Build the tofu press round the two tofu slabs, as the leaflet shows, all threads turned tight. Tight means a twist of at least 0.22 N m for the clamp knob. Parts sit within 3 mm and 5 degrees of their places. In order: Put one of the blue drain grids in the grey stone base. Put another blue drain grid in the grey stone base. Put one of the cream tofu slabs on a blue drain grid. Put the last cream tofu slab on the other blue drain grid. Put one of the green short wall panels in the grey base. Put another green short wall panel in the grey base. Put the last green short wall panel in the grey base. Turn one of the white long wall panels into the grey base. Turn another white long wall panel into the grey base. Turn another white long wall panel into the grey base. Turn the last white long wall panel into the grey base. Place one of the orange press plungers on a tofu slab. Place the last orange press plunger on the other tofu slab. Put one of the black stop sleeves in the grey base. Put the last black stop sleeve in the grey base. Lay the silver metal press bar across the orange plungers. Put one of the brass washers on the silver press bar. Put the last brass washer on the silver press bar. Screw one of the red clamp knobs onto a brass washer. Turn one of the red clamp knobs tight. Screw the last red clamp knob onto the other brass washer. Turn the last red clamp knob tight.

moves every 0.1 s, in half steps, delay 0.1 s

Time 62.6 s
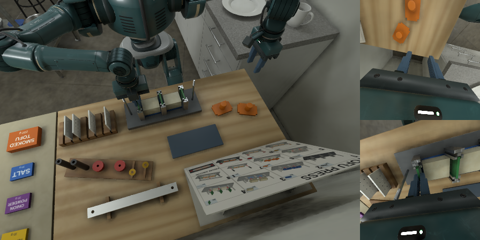C563 R459650342500600501597499526004e385584343 L570626368500600500473500596042e591581439

R500504500
R500502500
hold
R500498500
R500486500
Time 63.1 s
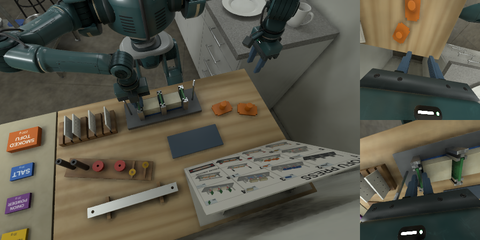C563 R460651342500600501597499526014e385584343 L570626368500600500473500596042e591581439

R500468500
R500442500
R494418498500500500503
R479408494
R458412486
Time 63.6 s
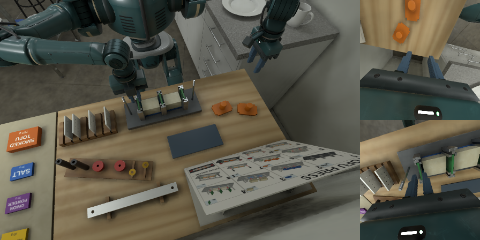C563 R459636341501600501597499526017e382577345 L570626368500600500473500596042e591581439

R432438475e444482530
R414474467499498502500
R408516466
R414550465
R433574473
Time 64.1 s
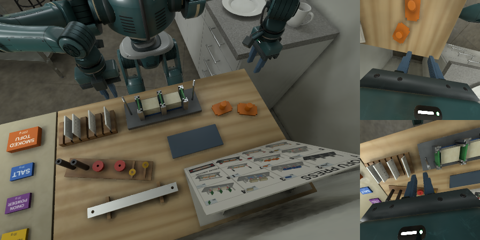C563 R438628333500600501596499527017e364581353 L570626368500600500473500596042e591581439

R454582481
R476564489e479524509
R490540497e495506503
R498518499e500502500
hold
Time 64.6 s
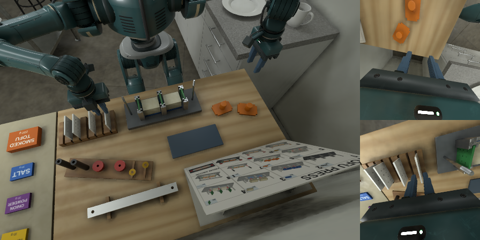C563 R429644330500600501596500527017e359587356 L570626368500600500473500596042e591581439

hold
hold
hold
R498506501498502499500
R496516501
R498528501
